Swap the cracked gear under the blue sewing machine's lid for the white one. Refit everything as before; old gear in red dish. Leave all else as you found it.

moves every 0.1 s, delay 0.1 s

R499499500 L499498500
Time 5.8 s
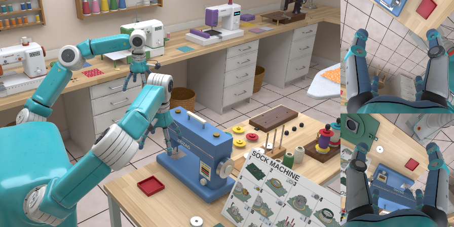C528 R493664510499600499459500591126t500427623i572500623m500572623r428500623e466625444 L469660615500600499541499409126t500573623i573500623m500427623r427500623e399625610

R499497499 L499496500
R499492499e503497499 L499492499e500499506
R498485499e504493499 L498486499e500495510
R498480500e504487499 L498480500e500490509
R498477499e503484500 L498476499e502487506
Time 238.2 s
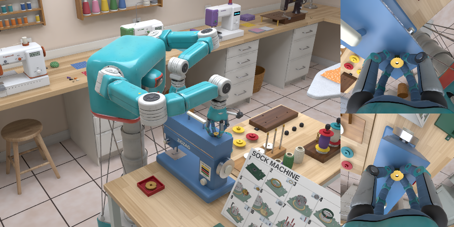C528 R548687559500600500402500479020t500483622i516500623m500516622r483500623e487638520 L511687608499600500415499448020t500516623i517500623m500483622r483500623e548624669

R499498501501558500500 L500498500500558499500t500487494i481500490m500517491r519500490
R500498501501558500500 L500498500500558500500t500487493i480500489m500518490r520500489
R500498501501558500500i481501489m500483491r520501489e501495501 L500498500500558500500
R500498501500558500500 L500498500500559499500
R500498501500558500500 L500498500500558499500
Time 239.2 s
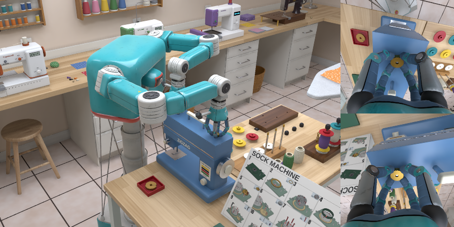C528 R548688559500600500540500592020t500483623i516500623m500516622r483500623e486636520 L511688609500600500507500600020t500516623i517500623m500483622r484500623e550631669

R499498500500522500500i481501490r521501489 L499498499500522500500
Ri481501489m501483491r521501488
Ri481502489m501483491r521501488 Lt500488494i482500491m500516492r517500491
Ri481502489m501483491r521502488 Lt500487493i480500489m500518491r519500490
Rt500507497i490501495m500491496r511501495 Lt500493497i489500495m500509496r510500495
R499498500500498500500t500499500i500500501m500499500r501500500 L499498500500498500500t500500499i499500500m500501500r501500500
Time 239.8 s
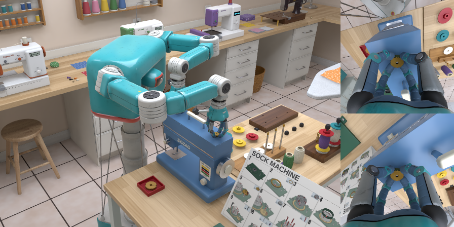C528 R548688559500600500565500576020t500483623i516500623m500516622r483500623e487636520 L511688609500600500537500593020t500516623i517500623m500483622r484500623e550632669

R499498500500492500500t500498500i501500500m500501500r499500500 L499498500500491500500t500502500i501500500m500499500r499500500
R499498500500482500500t500497500i502500500m500502500r498500500 L499498500499482500500t500503500i502500500m500497500r497500500
R499499500500469500500t500497499i503500499m500503499r497500499 L499498500499469500500t500503499i503500499m500496499r497500499
R499499501499456500500t500497500m500503500r497500500 L499498500500456500500t500503500i503500500r496500500
R499498501499449500500t500499500i502500500 L499498500500448500500i503500500m500499500r497500500
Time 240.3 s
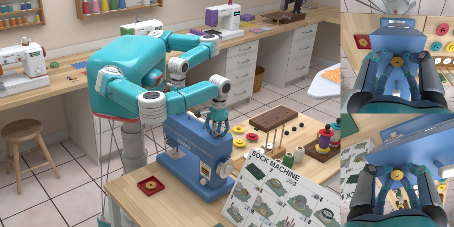C528 R548687559500600500534500594027t500479622i520500623m500519622r480500623e487636520 L511687608500600499501501600027t500520623i520500623m500480622r480500623e550631669

R499498500499446500500t500499500i503500500m500502500r497500500 L499499501500446500500i503500500m500499501
R499498500500445500500t500499500m500502500r498500500 L499499501500445500500t500501500m500499501r498500500
R499498500500445500500 L499499500500445500500t500501500
R500499500499445500500 L500499500499445500500m500499500
R500499501499445500500 L500499501499446500500
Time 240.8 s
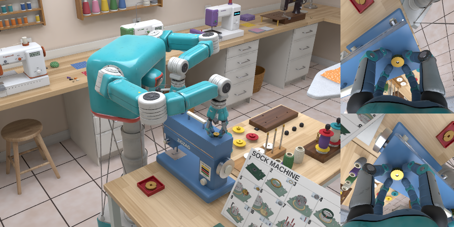C528 R548687559500600500438500578031t500477623i523500623m500522623r477500623e487637520 L511687608500600500415500553031t500523623i523500623m500478623r477500623e549628669

R499498501500446500500 L499498501500446500500
R499498500500446500500 L499498500500445500500
R498499499499446499500 L499499500499446500500
R499499500499445499500 L499499501499445500500
R499498501500445500500 L499499501500445500500
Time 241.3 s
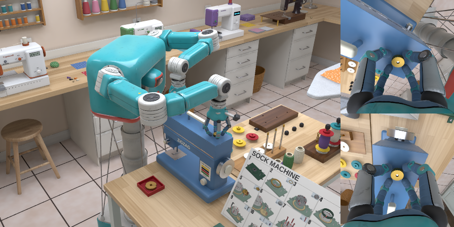C528 R548687559501600500401501487032t500477623i523500623m500522623r477500623e487638520 L511687608500600500411500455032t500523623i523500623m500477623r477500623e549626669

R499498501500445501500 L499499500500445500500
R499499500499445500500 L499499500499446500500
R499499500499445500500 L499498501499446500500e497490500
R499499500500446500500e500499500 L499498501500445500500
R499498500500446500500 L499499500500445500500
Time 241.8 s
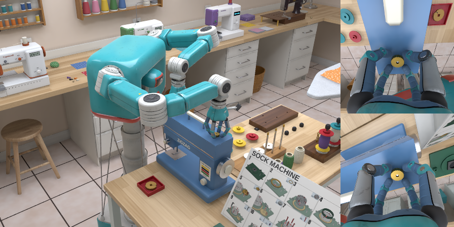C528 R548687559500600500461500408032t500477623i523500623m500522623r477500623e487638520 L511687609500600500493500400032t500523623i523500623m500477623r477500623e548621669

R499498500499445500500 L499499500499446500500
R499499501499445500500 L500499501499446500500
R500499501500446500500 L500498500499446500500
R499498500500446500500 L499499500500445500500
R499498500500445500500 L499499500500445500500e493485499
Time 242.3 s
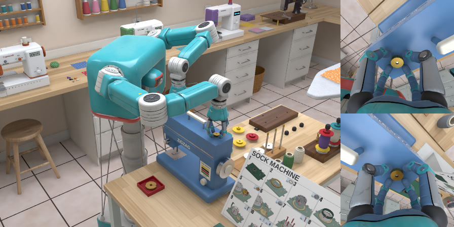C528 R549687559500600500558500419032t500477623i523500623m500522623r477500623e487638521 L512687608500600500582500442032t500523623i523500623m500477623r477500623e546616669

R499499500499445500500 L499499501500445500500
R499499501499445500500 L499498501499446500500
R499499501500445500500 L499499500499446500500
R500499500500458500500 L499500500500458501500
R500499500500480500500 L499499500500480501500
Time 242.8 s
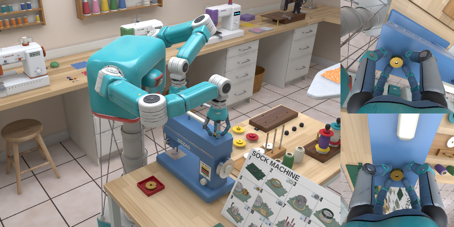C528 R548688559500600500600500507032t500477623i523500623m500522623r477500623e487639520 L512687609500600500592500539032t500523623i523500623m500477623r477500623e542608669

L499499500500495500500
R499498501 L499499501
hold
Rt500504500i496500500m500496500r505500500 Lt500495500i494500500m500505500r504500500
R498498500 L499499500500501500500
R498498500500502499500i496500500r505500500 L498499500500502500500t500495500i494500500r505500500
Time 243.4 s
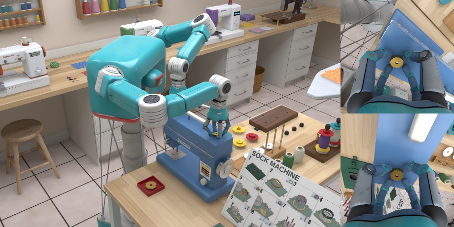C528 R549687559500600500599500516031t500478623i522500623m500522623r478500623e487639521 L511687608500600500588500548030t500522623i523500624m500478623r477500623e542608669

R498499500500504500500t500504500i495500500m500496500r505500500 L498499500500504500500t500495500i494500499m500505500r505500500
R499499500500513500500i495500500m500496500r501500499 L499498501500513500500t500499500i499500499m500505500r505500500
R499499500500527500500t500504500i501500500m500501500r500500499 L499498500500527500500t500500499m500500499r503500500
R499499500500540500500t500502499i495500498m500495498r507500497 L499499500500540499500t500494497i490500496m500508496r507500496
R499499500500551500500t500507496i488500494m500488494r514500494 L499499501500550499500t500489495i484500493m500514493r513500493
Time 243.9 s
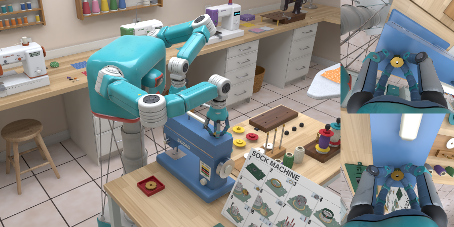C528 R548687559500600500600500494023t500483623i518500624m500519623r481500623e487639520 L511687608499600500596501527023t500518624i519500624m500481624r482500624e542609669

R500499501500556500500t500508495i484500492m500485492r515500493 L499499501500556500500t500489495i483500492m500515493r513500493
R500498501501558500500m500486493r513500494 L499499500501558500500i485500493
R499498500501558499500r514500494e500496499 L499498500501558500500
R499498500500558499500 L499498500500557500500
R499498500500558500500t500508496 L499499500500557500500
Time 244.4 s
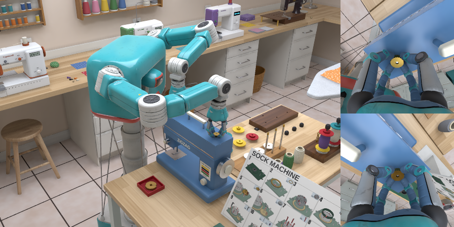C528 R548688559500600500547500412020t500484622i517500623m500517622r484500622e487639520 L511688608500600500573501432020t500517623i517500623m500483623r483500623e546616669

R499498500501558500500t500509496i484500492m500485493r515500492 L499498501500558500500
R499498500501558500500i483500492r516500492 L499498500500558500500
R499498500500558500500i483500491 L499498500500558500500
R499498500500558500500t500511495i481500490m501483492r518500491 L499498500500558499500
R499498500500557500500t500511494m501483491r518500490 L499499500500557499500
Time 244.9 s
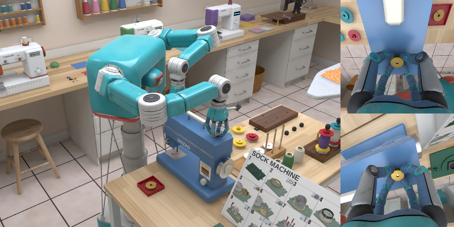C528 R548688559500600500452500412020t500484622i517500623m500517622r484500623e487638520 L511688609499600500484500401020t500517623i517500623m500483623r483500623e548622669

R499498500500558500500m501482491 L499498500500558500500
R499498500500558500500m501483491 L499498500500558500500
R498498500501558499500e498496500 L499498500500558500500
R498498500501558499500 L499498500501558500500i485500493m500515493r514500493
R498498500500558500500 L499498500501557499500m500514493r513500493
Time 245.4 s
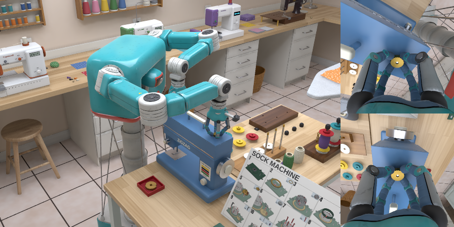C528 R548688559500600500401500513020t500484622i517500623m500517622r484500622e487637520 L511688609500600499402499479020t500517623i517500623m500483623r483500623e549626669

R498498500500558500500 L499498500500557499500
R498498500501558500500m501483491r519500490 L499498500500558500500m500515493r514500493
R498498500501558500500m501483491 L499498500500558500500t500488495i483500492m500517492r516500492
R498498500501558500500m501483491 L499498500500558500500t500490495i485500492m500515492r514500493
R498498501500558500500m501483491 L499498500500558499500t500488494i483500491m500516491r516500492
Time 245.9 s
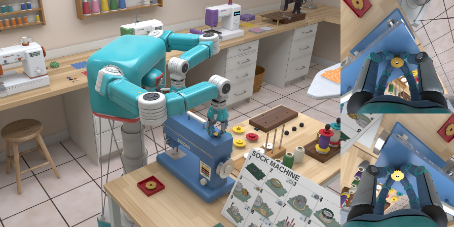C528 R548688559500600500465500594020t500484622i517500623m500517622r484500623e486637520 L511688609499600500436500577020t500517623i517500623m500483623r483500622e550630669

R498498501500558500500m502483491 L499498500500558499500t500490495i485500492m500515492r514500493
R498498501501558500500m502483491e501497501 L499498500501558499500m500514493
R499498501501545500500m502482491 L499498500501545500500t500488494i483500491m500516491r516500492
R499498501500522500500m502483491 L499498500500522500500t500490495i484500493m500514493r514500493
Rm502483491 Lt500488494i483500491m500516491r516500492
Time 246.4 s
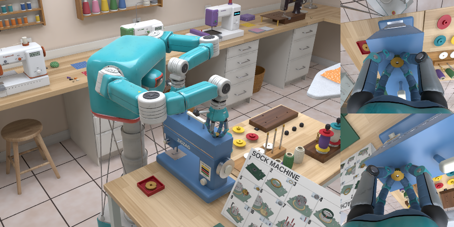C528 R548688559500600500561500579020t500484622i517500623m500517622r484500623e486636520 L511688609500600500531500595020t500517623i517500623m500483623r483500622e550632669

Rm502483491 Lt500490495i484500493m500514493r513500493
Rm502483491 Li485500493r512500494
R499498501501499500500t500506497i490500495m501491496r510500495 Lt500495498i492500497m500507497r506500497
R499498501500498500500t500501500i499500500m500499500r501500500 L499498500500498500500t500499500i499500500m500501500r501500500
R499498501500492500500t500499500i501500500m500501500r499500500 L499498500500492500500t500501500i501500500m500499500r499500500
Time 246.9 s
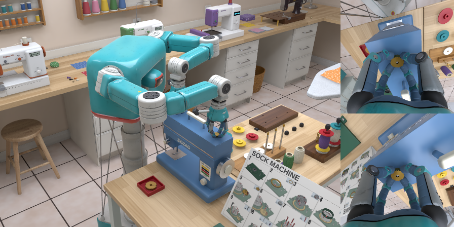C528 R548688559500600500565500576021t500483622i517500623m500517623r484500623e486636520 L511688609500600500536500593021t500517623i518500624m500483623r483500623e550632669

R499498501500482500500t500497500i502500500m500503500r497500500 L499498500500483500500t500502500i503500500m500497500r498500500
R499498501500469500500t500497499i503500499m500503499r497500499 L499498500500470500500t500503499i503500499m500496499r497500499
R499498500499455500500m500503500 L499498501500456500500t500503499i503500499r496500499
R499498500499447500500i502500500 L499498501499447500500r498500500
R499498500500445500500t500499500i502500500r497500500 L499498501499445500500t500502500i502500500r498500500
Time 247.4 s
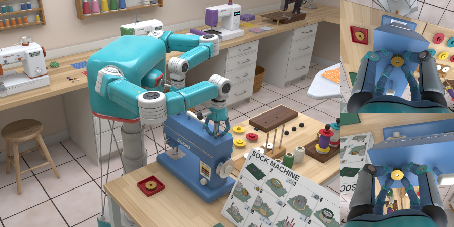C528 R548687559500600500514500599028t500480622i521500622m500521622r480500622e487636520 L511687608500600500481500598029t500522623i521500623m500479622r479500622e550631669

R499498500500444500500t500498501i502500501 L499498500500445500500m500499501r499500501
R499498500499444500500m500501500 L499499500500445500500m500499501r499500501
R499498501499444500500r499500501 L499499501500445500500
R499499501499444500500t500499501i501500500 L500499501500445500500r499500500
R500499500500444500500m500501501 L499499500499445500500
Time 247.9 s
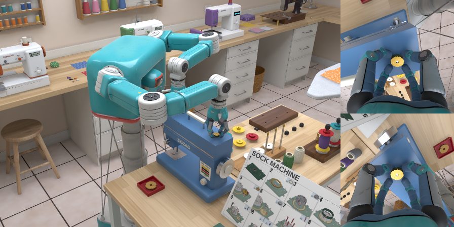C528 R548687559500600500421500561031t500478623i523500623m500522623r477500623e487637520 L511687609500600500406500533032t500523623i523500623m500477623r477500623e549628669

R499498500500444500500 L499499500499445500500
R499498500500444499500m500501500 L499499501500445500500
R499499500499444499500 L499499501500445500500
R499499500499444500500 L499498500499445500500
R499499501499443500500 L500498500499444500500
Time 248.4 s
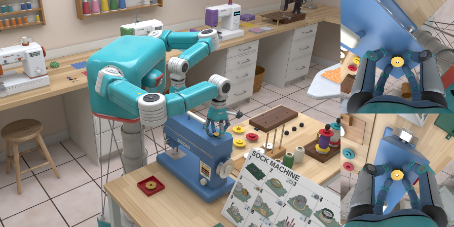C528 R548687559500600500408500461033t500477623i523500623m500523623r477500623e487638520 L511687609500600500424500436032t500523623i523500623m500477623r477500623e549625669

R499498501500443500500 L500499501500444500500e497488500
R499498500500444500500 L499499500500445500500
R499499500499444500500 L499498500499445500500
R499499500499444500500 L499499501499445500500
R500498501499444500500 L499499501500445500500
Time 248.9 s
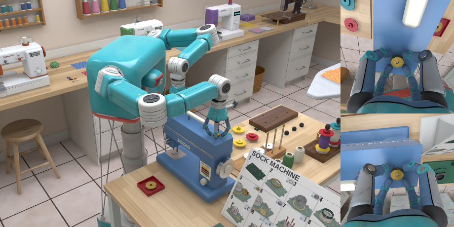C528 R548687559500600500489500401033t500477623i523500623m500523623r477500623e487639520 L511687608500600500517500402032t500523623i523500623m500477623r477500623e547620669

R500498500500444500500 L499499500500445500500
R499499500500444500500 L499499500499445500500
R499500500499443500500 L500500500499445500500
R499499501499456500500 L499499500500457500500
R499499501500479500500 L499499500500479500500
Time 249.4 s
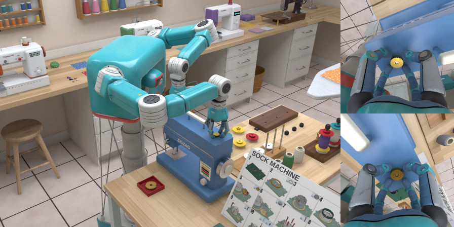C528 R549688559500600500580500441033t500477623i523500623m500523623r477500623e487639520 L512688608500600500593500463032t500523623i523500623m500477623r477500623e545614669

hold
L499499501
hold
Rt500506500i495500500m500496500r505500500 Lt500496500i495500500m500505500r504500500
R499498500500501500500 L498499501
R499498500500502500500t500506500i495500500m500496500r506500500 L498499501500502500500t500495500i495500500m500506500r505500500
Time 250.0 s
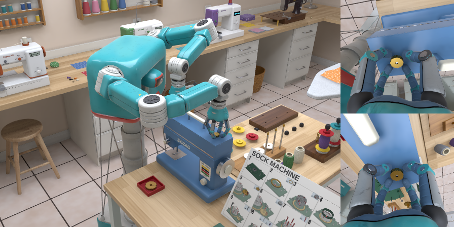C528 R548688559500600500586500449033t500477623i523500623m500523623r477500623e487640520 L511688609500600500596500473032t500523623i523500623m500477623r477500623e545613669

R500499500500504500500t500504500i495500500m500495500r506500500e500497500 L498498500500504500500t500496500i495500500m500506500r505500500
R500499500500513500500t500501499i495500500r504500500 L499498500500513500500t500495500i495500500m500504500r505500500
R500499500500527500500t500500499i499500500m500495500r501500499 L499499500500527500500t500496498i494500497m500507497r506500498
R499499501500539500500t500504498i497500498m500498499r504500498 L499499500500540500500t500488493i482500489m500519489r517500490
R499499501500548500500t500513495i486500493m500488494r516500492 L499499500501548500500t500481488i472500481m500529480r527500482
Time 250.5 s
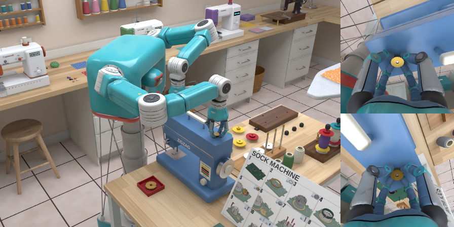C528 R549688559500600500572500431023t500481624i518500624m500518623r482500624e487639521 L511687609500600500588500452022t500518624i518500624m500482624r482500624e545614669

R499499501501552499500t500520490i475500485m500478486r527500484 L499499500500552500500t500479487i470500479m500530478r529500480
R499498500501554499500t500518491i477500487m500478487r526500485 L499498500500554500500i471500480m500529479r528500481
R499498500500554500500 L499497500500555500500m500529480r527500482
R500498500500554500500m500478487 L499498500500554500500
R500498500500554500500t500518490i477500486 L499498500500554499500
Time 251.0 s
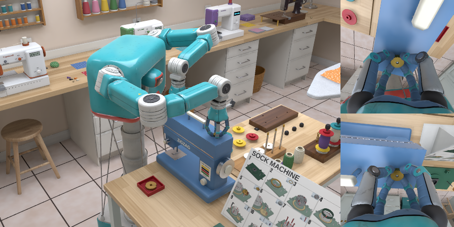C528 R548688559500600500485500401019t500484623i516500623m500516622r483500623e487639520 L511688609499600500510500401019t500516622i516500622m500484623r484500622e547620669

R499498500501554499500t500519489i475500484m500476485r527500483 L499497500500554499500
R499498501501553499500t500521488i473500482m500473483r530500481e499496500 L499497500500554500500e501505500
R500498501500553500500t500521487i472500481m500473482r530500480 L499498500500554500500
R500498501500554500500m500472482r531500480 L499497500500554500500
R500498501501554500500t500522486i470500479m500471480r532500478 L499497500501554500500
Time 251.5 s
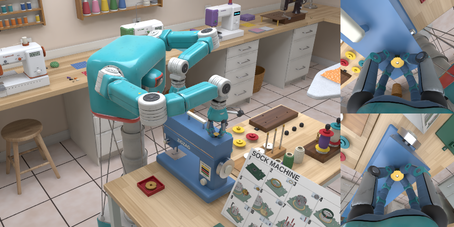C528 R548688559500600500408500460019t500484623i516500623m500516622r484500623e487638520 L511688609500600500421500439019t500516622i516500622m500484623r484500622e549624669

R499497501501554500500 L499498500500554500500
R499497501500554500500 L499497501500554500500
R500498501500554500500 L499497501500554499500
R500497501500554499500 L499497501500555499500
R500497501500554499500 L499497501500555500500
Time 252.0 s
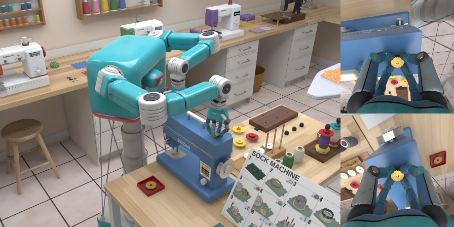C528 R548688559500600500413500549019t500484623i516500623m500516622r484500623e487637520 L511688608499600500403500526019t500517622i516500622m500484623r484500622e549628669

R500497501501554500500 L499497501501554500500
R500497501501554500500 L499497501501554499500
R500497501500554500500 L499497501500554499500
R500497501500554500500 L499497501500554500500
R500497501500554499500 L499497501500554500500
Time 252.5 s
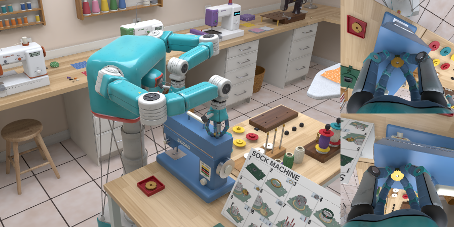C528 R548688559500600500506500600019t500484623i516500623m500516622r484500623e487637520 L511688608500600500482500598019t500516622i516500622m500484623r484500622e550631669

R500497501500541499500e498495499 L499497501500542500500
R500497501500520500500 L499497501500521500500
R500497501500506500500
hold
hold
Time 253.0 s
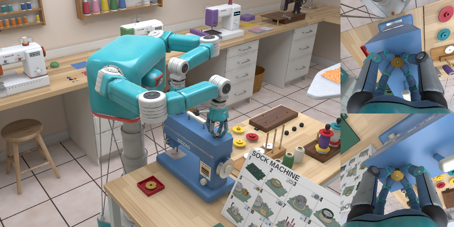C528 R548688559500600500560500580019t500484623i516500623m500516622r484500623e487636521 L511688609499600500539501592019t500516622i516500622m500484623r484500622e550632669

hold
hold
L499496501
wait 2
Rt500512494i483500491m500484491r517500491 L499496501t500489495i484500492m501516492r515500493
Rt500501500i499500500m500499500r501500500 Lt500499500i499500500m500501500r501500500
Rt500499500i501500500m500501500r499500500 L499496501t500501500i501500500m500499500r499500500
Rt500498500i502500500m500503500r498500500 Lt500502499i502500499m500498499r498500499
Rt500497499i503500499m500503499r497500499 Lt500503499i503500499m500497499r497500499
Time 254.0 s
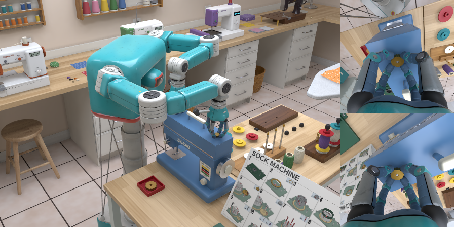C528 R549688559500600500560500580023t500481624i519500624m500518623r482500624e487636521 L511687609499600500539501592023t500518623i518500623m500482624r481500623e550632669

Rt500493499i507500499m500508500r492500499 Lt500508500i509500500m500491500r492500500
Rt500487499i513500499m500512500r487500499 Lt500512501i513500501m500487500r488500501
Rt500490500i511500500m500511501r489500500
hold
hold
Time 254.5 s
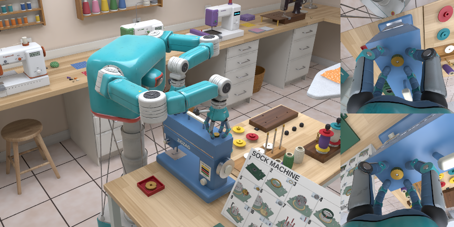C528 R549688559500600500560500580047t500469623i530500623m500529623r470500623e487636521 L511687609499600500539501592047t500530623i530500623m500470623r470500623e550632669

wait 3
R499498500 L499498500
R499494500 L499494501
R499487500 L499487501
R499478500 L499479501
R499470501 L499471500
